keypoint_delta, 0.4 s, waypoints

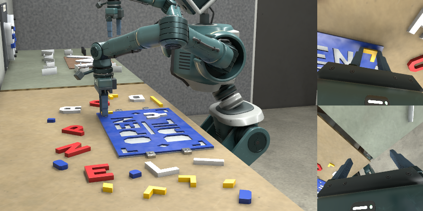R -212 192 2153, 0 100 0, 25 0 97, 110. L -191 398 1489, 0 100 0, -26 0 96, 39. Base. Camera 422, 0 25 97, 100 0 0

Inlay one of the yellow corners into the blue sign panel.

R500500500 L500501500496500515504499486 B500500500
